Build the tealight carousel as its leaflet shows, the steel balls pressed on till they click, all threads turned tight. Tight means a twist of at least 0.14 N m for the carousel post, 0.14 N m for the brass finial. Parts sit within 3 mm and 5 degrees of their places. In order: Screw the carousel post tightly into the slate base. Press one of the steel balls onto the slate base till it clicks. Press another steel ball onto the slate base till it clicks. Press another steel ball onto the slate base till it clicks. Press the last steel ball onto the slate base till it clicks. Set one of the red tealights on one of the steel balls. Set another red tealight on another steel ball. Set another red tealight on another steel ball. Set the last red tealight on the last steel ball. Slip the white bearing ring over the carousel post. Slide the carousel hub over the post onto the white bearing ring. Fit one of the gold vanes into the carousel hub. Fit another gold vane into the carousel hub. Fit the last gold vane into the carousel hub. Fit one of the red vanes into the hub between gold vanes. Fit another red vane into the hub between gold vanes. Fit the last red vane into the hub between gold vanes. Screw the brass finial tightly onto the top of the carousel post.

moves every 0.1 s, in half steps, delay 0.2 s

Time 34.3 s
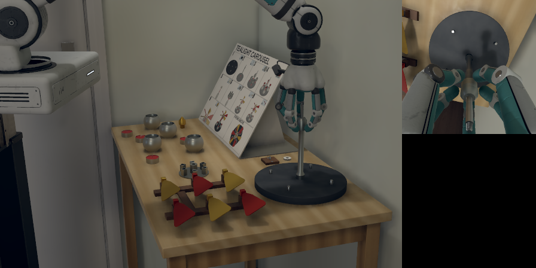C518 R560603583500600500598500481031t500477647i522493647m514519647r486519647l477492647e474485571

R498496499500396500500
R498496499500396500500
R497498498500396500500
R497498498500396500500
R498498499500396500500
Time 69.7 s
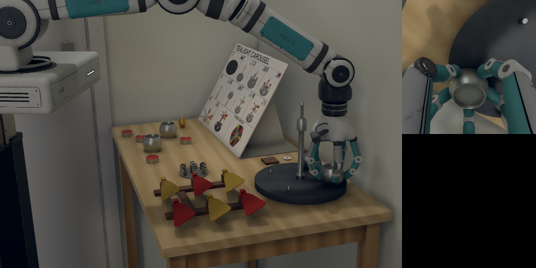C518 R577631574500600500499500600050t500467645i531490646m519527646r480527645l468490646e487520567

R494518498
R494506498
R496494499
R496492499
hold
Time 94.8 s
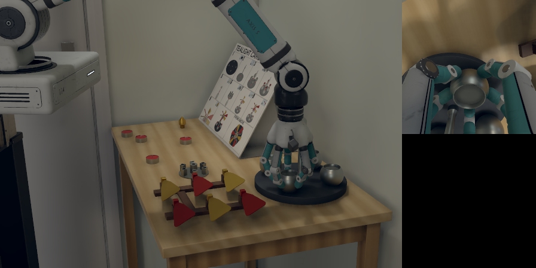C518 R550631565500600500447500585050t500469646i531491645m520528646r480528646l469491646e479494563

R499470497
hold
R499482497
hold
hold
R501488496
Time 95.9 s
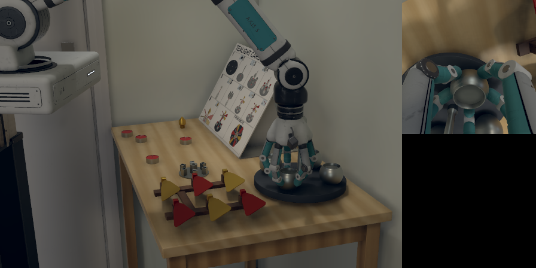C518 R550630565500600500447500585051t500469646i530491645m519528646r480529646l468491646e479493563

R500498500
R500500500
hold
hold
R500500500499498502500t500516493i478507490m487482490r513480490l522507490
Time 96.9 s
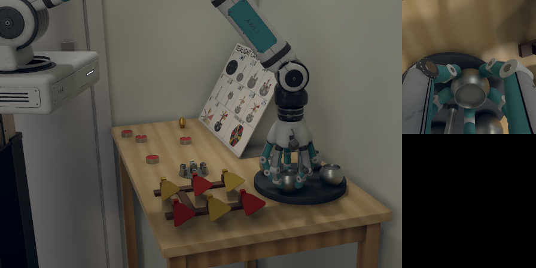C518 R550631566500600501445500584055t500467646i534491646m522530647r479530646l467490646e480494563

R498482499t500495500i503498499m502503499r497503500l495499500
R496464499497498501500t500491500i505497500m504505500r496505500l494498500
R488458504t500492501i506496500m504505500r497504500l494498500
R473464511i504498500m502502500r498501500
R451474525i502499500m500499500l498499500
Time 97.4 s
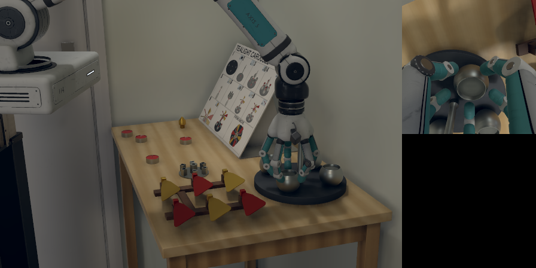C518 R550625566500600499444501583067t500459646i538488646m525535646r476534646l462489646e478490564

R430484539
R417492550i500500501l500499500
R413496552502502501500
R412500554
R411504555
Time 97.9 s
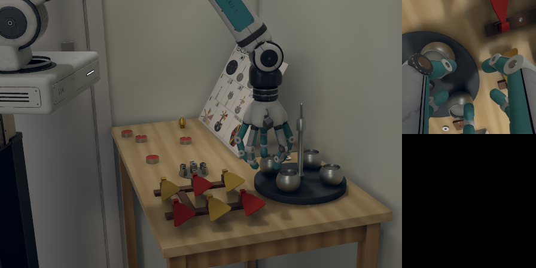C518 R532621577500600499444500583068t500458647i540487647m525534646r475534646l460487646e469478569

R410506557
R412508558500502500500
R414508558
R414508558
R416508559
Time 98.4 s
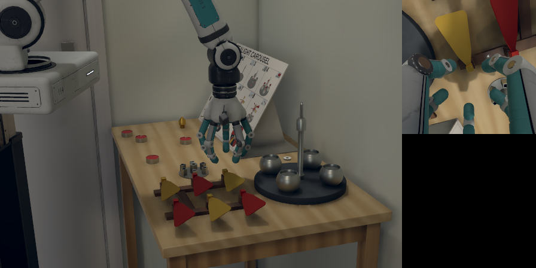C518 R509624593500600499445501584068t500458647i540487647m525534646r475534646l460487646e461472579

R415508561502502501500
R415508561
R417508562
R417506564
R419504566
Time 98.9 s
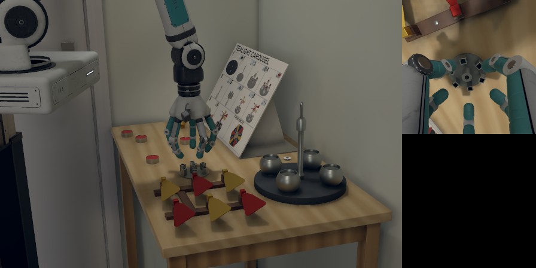C518 R486626610500600499446501584068t500458647i540487647m525534646r475534646l460487646e453469591

R419500566
R422500565502502501500
R432498557
R445500545
R468512526
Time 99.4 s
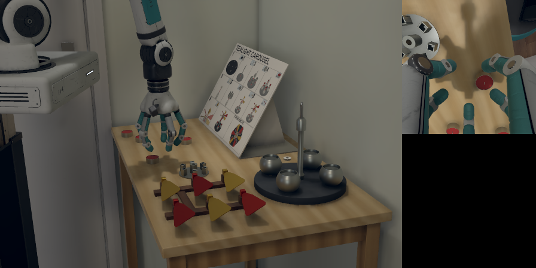C518 R465627628500600499447501585068t500458647i540487647m525534646r475534646l460487646e442468604

R487522513
R498516503
hold
R499500497
hold
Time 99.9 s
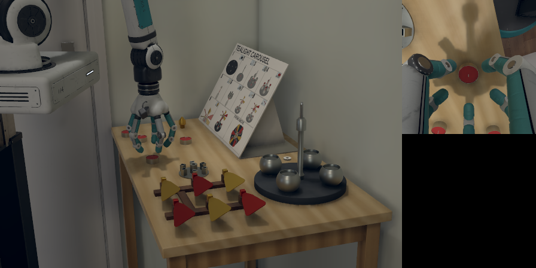C518 R461631632499600500447500585068t500458647i540487647m525534646r475534646l460487646e441471608

R498500499t500502500i498501500r501499500l501500500
R498510499t500505500i495502500m498497501r503496500l504501500
R498522496t500505500
R498530496t500505500i495501500m497497500r503496500l504502500
R499530497t500505500i495501500m497496500r503496500l504502500
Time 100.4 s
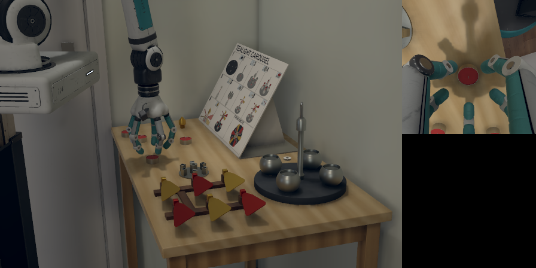C518 R461633631499600500447500585062t500462647i537488647m524532647r477531646l463488646e443473610

R498526499i496501500m497496500l504501500
R498518499t500502499i496501499m498497499r502498499l503501499
R498510499t500509497i487504495m492489495r508490495l512504496
R499502497t500501500i499500500m499499500r501499500l502501500
Rt500504499i495502498m496495498r503496499l505502499
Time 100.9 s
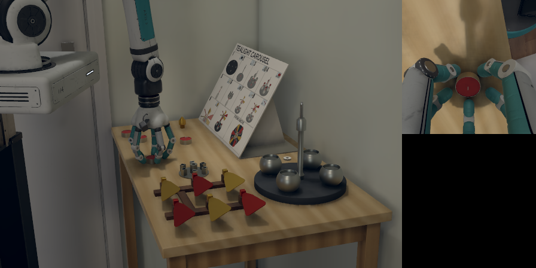C518 R461640631499600500447500585048t500468646i529490645m519526645r481526645l469490645e446478613

Rt500496501i506498502m503504502r497504502l496498502
Rt500499501i502500501m501501501r499502501l498499501
Rt500502502i499500502m500499502r501499502l501500502
Rt500503501i498501501r501498501
R498498499t500505500i496501500m498497500r502497500l504501500
Rt500506500i495502500m497496500r503496500l505502500
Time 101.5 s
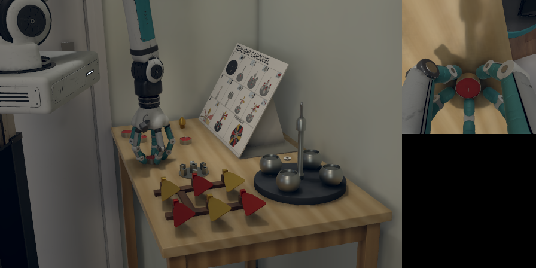C518 R461640631499600500447500585044t500470647i528491646m518524646r482525646l471490647e446478613

Rm497496500r503496500l505502500
Rt500505500i496502500m497496500r503496500l505502500
Rt500500499i498501500m499500500r500500499l501500500
Rt500504498i495501498m497496498r503495498l505502498
Rt500506497i493502496m496494496r504494496l507502496
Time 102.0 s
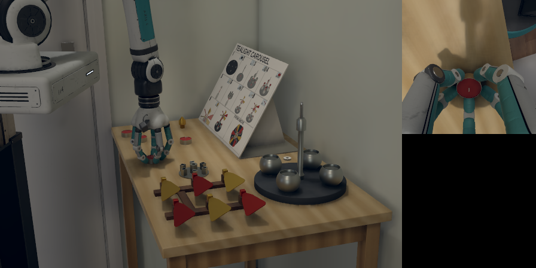C518 R461640631499600500447500585035t500476647i524493647m515521647r485522647l476492647e446478613

R498496499i494502497m496494497
R499478497r504494497
R506460492t500505498
R525452474
R544454453
R562462438
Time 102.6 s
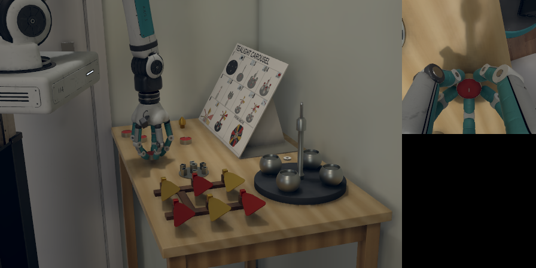C518 R462634630499600500446500584034t500476647i523493646m515520646r485521646l476492646e444472608

R572470430
R577476429498500499500
R579482431
R581486432
R581488432
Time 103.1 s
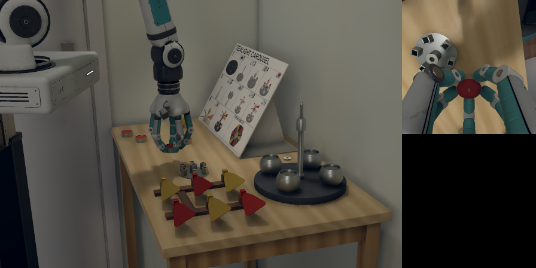C518 R481626613499600500447500585034t500476647i523493646m515520646r485521646l476492646e451468592

R582488433
R582488433
R581490434
R583490436
R585490437
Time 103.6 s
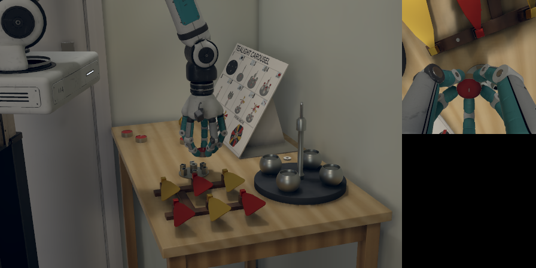C518 R501623597499600500446500584034t500476647i523493646m515520646r485521646l476492646e458469581

R586490438
R587490441
R587488443
R589488444
R589486447
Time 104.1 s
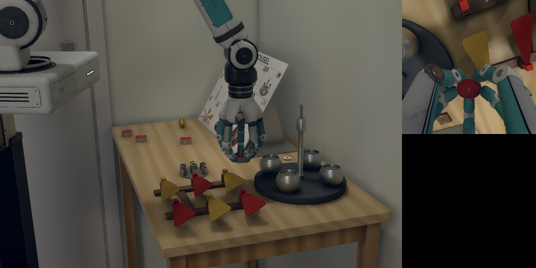C518 R527621578499600500447500584034t500476647i523493646m515520646r485521646l476492646e468477569

R579486455
R567490466
R542504478
R518516491
R504514498
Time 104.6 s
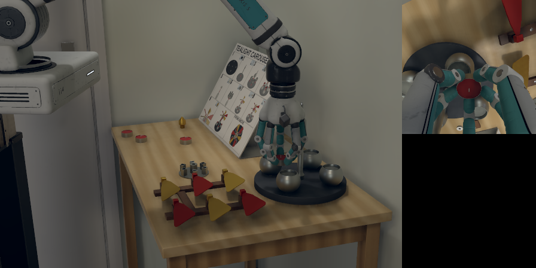C518 R547618567499600500447500585034t500476647i523493646m515520646r485521646l476492646e474484564

hold
hold
hold
R496506495501500498500
R497514493
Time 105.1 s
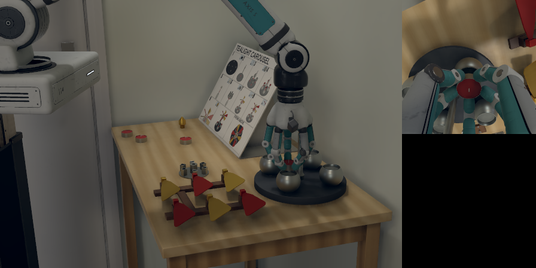C518 R550621566500600499447500585034t500476647i523493646m515520646r485521646l476492646e476488564

R497516493
R498514496m495495497r504495498l506502498
R498510499
R498506499
hold
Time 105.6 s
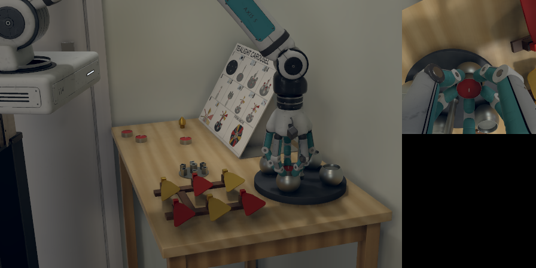C518 R550625566500600500447500585034t500476647i523493646m515520646r485521646l476492646e477490563

hold
Rt500502499i497501499m498497499r502497499l503501499
R497502498500502500500t500499500i499500500m500499500r500499500l501500500
R497502498500504500500i501500500m500501500r500501500l499500500
Ri501500500m500501500r499501500l499500500
R497502498500504500500t500499500i501500500m501501500r499501500
